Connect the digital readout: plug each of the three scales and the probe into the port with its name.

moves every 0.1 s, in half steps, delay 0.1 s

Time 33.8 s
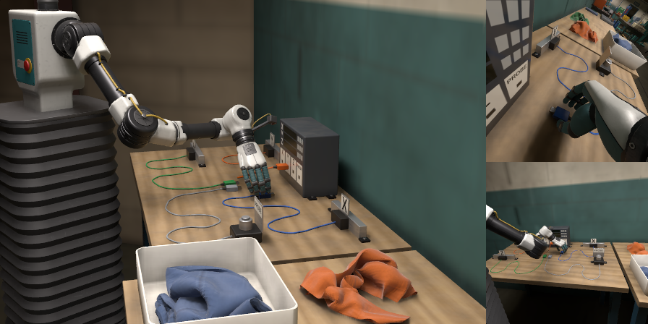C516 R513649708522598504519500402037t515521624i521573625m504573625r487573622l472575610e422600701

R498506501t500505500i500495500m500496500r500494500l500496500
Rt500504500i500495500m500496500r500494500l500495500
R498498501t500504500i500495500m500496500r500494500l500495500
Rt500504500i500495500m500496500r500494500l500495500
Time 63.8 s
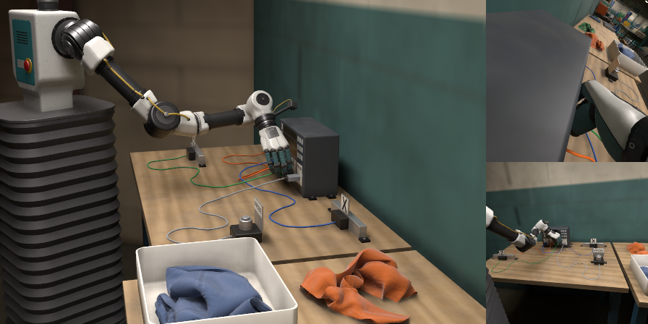C516 R530640727522598503521498402021t514528624i521564625m504564626r487558622l473560609e436601731

hold
R511494506502506499500t504525492i499486495m501490496
R520494511502512499500t505535486i499480493m501487495
R524492515499516498500t506536485m501487494
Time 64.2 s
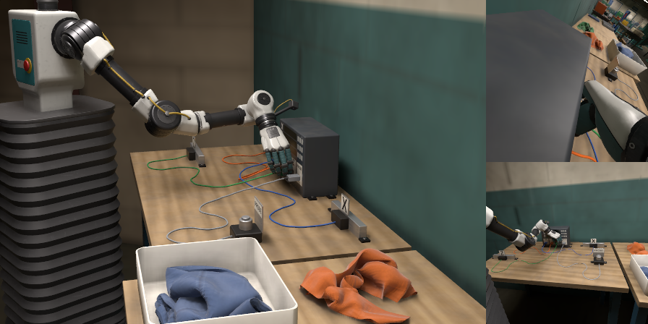C516 R531640727521598502519498402021t513528624i521563625m504564625r487558622l473560609e437601732

R523492518499518498500i499479492m500485494r500498500l500499500
R526492523501520497500t508536484m500486495r501493498
R528492527502520495500
R528492527502512495500
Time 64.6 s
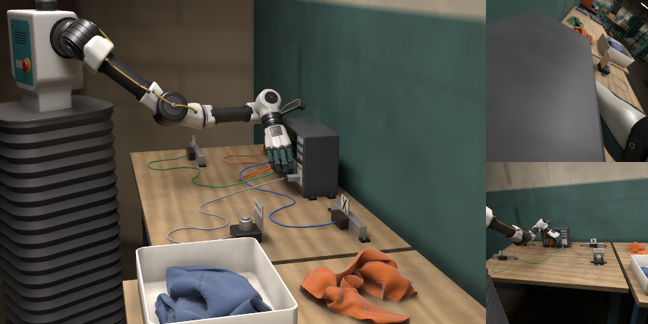C516 R533640728520598498504497400020t509531623i520564625m503567626r486561623l473559609e442595741

hold
R521492517502486495500
R522492514503476497500
R521492517503486497500
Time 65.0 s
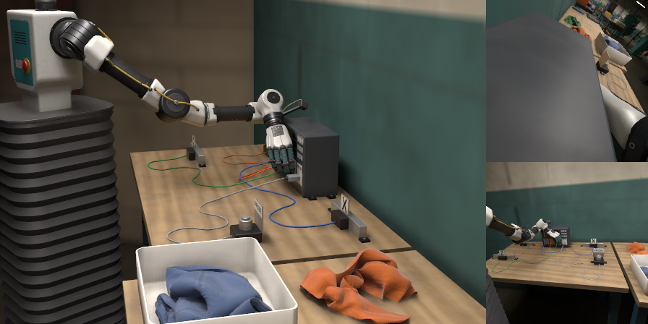C516 R534640728520598498505497400020t508532623i520565626m503568627r485562623l473559609e444593744

R521492517504500494500
R515492513504498494500
R505494506504488494500
R497496499503478497500
